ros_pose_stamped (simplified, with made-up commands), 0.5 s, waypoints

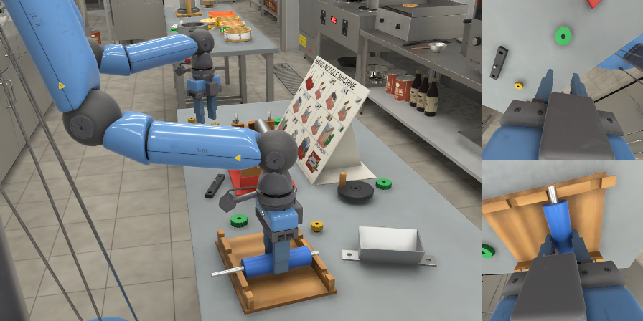R 434 -412 40, 0 0 -100, -11 -99 0, 36. L 517 234 103, 0 0 -100, -93 -38 0, 36. Base. Camera 103 -1089 600, 33 84 -42, 92 -38 -4
right_pose: {position: {x: 0.4336, y: -0.4118, z: 0.0399}, orientation: {x: -0.998, y: 0.057, z: 0.000, w: 0.000}}
right_gripper: {position: 0.0363}
left_pose: {position: {x: 0.5167, y: 0.2339, z: 0.1030}, orientation: {x: -0.830, y: 0.557, z: 0.000, w: 0.002}}
left_gripper: {position: 0.0362}
base: {forward: 0.0000, left: 0.0000, turn_left: 0.000}

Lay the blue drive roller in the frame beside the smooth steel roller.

right_pose: {position: {x: 0.4340, y: -0.4105, z: 0.0565}, orientation: {x: -0.999, y: 0.053, z: 0.000, w: 0.001}}
right_gripper: {position: 0.0261}
left_pose: {position: {x: 0.5167, y: 0.2339, z: 0.1031}, orientation: {x: -0.830, y: 0.557, z: 0.000, w: 0.002}}
base: {forward: 0.0001, left: 0.0000, turn_left: 0.000}
